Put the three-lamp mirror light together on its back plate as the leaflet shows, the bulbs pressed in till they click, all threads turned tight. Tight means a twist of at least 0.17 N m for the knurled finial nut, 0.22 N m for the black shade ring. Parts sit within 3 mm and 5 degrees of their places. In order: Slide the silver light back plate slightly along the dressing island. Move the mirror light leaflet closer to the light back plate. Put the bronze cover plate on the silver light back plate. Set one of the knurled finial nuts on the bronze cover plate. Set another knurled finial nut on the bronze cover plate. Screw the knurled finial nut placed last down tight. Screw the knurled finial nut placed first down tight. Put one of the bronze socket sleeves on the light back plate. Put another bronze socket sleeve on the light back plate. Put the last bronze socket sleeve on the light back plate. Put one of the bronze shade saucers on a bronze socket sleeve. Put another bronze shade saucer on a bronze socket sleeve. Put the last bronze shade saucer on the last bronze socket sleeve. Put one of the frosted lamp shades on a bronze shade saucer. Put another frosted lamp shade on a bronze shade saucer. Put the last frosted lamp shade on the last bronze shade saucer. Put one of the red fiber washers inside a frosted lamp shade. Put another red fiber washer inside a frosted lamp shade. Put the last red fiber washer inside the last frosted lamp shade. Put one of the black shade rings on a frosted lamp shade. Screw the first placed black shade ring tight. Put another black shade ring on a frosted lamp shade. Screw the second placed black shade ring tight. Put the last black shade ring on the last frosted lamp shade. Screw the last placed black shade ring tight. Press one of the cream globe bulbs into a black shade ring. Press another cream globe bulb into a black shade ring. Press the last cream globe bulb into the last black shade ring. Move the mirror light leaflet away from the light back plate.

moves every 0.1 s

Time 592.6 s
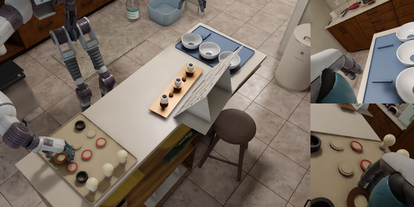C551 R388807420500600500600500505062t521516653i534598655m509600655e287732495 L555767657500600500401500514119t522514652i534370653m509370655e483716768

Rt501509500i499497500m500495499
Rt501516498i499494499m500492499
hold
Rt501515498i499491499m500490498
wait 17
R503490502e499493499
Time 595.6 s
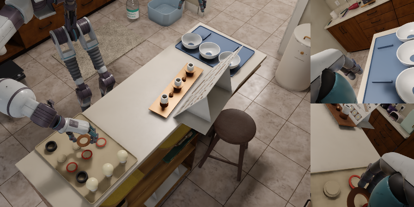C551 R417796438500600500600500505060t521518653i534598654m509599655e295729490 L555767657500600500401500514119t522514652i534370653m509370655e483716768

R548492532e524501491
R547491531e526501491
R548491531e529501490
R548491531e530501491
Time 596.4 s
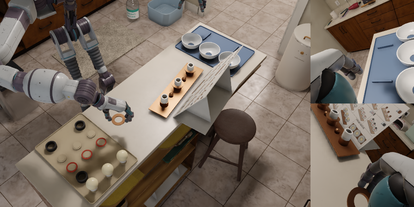C551 R457789464500600500600500505060t521518653i534598654m509599655e320729483 L555767657500600500401500514119t522514652i534370653m509370655e483716768

R548492531e540499494
R548492532e542497495
R547492532
R548489531
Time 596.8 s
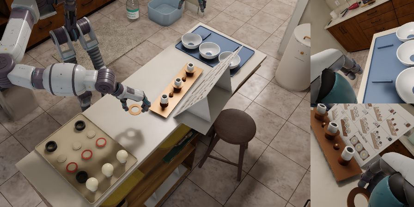C551 R476785477500600500600500505060t521518653i534598654m509599655e337728481 L555767657500600500401500514119t522514652i534370653m509370655e483716768

R547492531
R548491531e546496503
R548491531e547494504
R547492530e547495506
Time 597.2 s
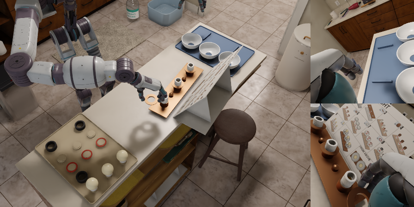C551 R497781489500600500600500505060t521518653i534598654m509599655e357726481 L555767657500600500401500514119t522514652i534370653m509370655e483716768

R543498529e544499508
R533504522
R521511514
R508511506
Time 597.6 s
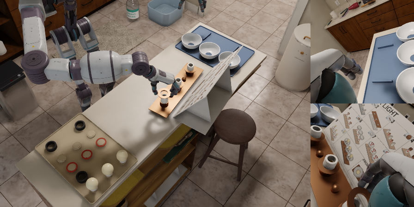C551 R511783499499600500600501505060t521518653i534598654m509599655e371727484 L555767657500600500401500514119t522514652i534370653m509370655e483716768

R502503501
hold
hold
hold
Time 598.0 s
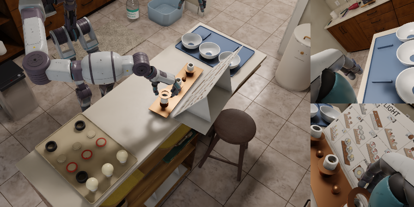C551 R511784499500600500600500505060t521518653i534598654m509599655e372728485 L554767657500600500401500514119t522514652i534370653m509370655e483716768

Rt502516498i498493499
hold
hold
hold
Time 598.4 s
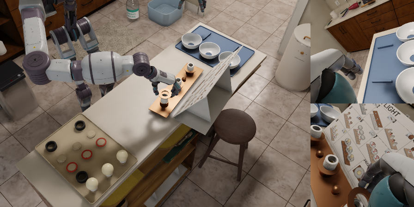C551 R511784499500600500600500505060t522518653i533598654m508598655e372728485 L555767657500600500401500514119t522514652i534370653m509370655e483716768

R500500500
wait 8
Rt500516498i500492500m501492499
hold
hold
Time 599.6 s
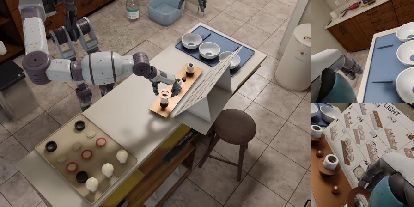C551 R511784499500600500600500505060t521518653i534598655m509599655e372728485 L555767657500600500401500514119t522514652i534370653m509370655e483716768

hold
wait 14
R498504500
R497508500
R497509500
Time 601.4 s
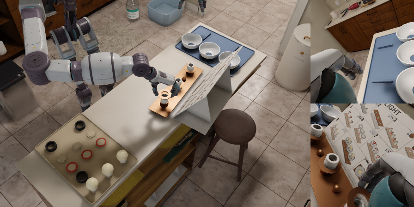C551 R511786499500600500600500505060t521518653i534598655m509599655e371729485 L555767657500600500401500514119t522514652i534370653m509370655e483716768

R499507500
R500507501
R501508501
R500511500
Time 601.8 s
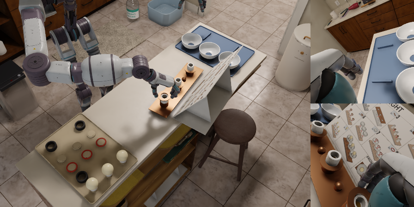C551 R511789499500600500600500505060t521518653i534598655m509599655e371731485 L555767657500600500401500514119t522514652i534370653m509370655e483716768

R500516500
R500520500e501507501
R500519500
R499511500
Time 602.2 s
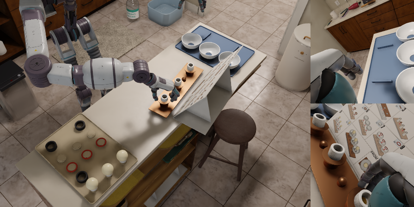C551 R511795499500600500600500505060t521518653i534598655m509599655e371734485 L555767657500600500401500514119t522514652i534370653m509370655e483716768

R500503500
R500500500t502516498
hold
hold
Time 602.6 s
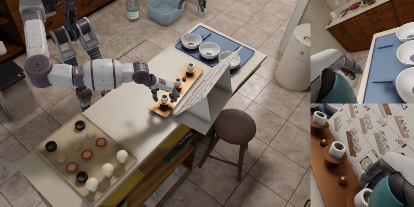C551 R511797499500600500600500505060t521518653i534598655m509599655e371734485 L555767657500600500401500514119t522514652i534370653m509370655e483716768

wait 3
Rt502514498i499493499m499492498
Rt501506500i500497500m500497500
Rt499500500i500501500m501500500
Rt500499500m500501500
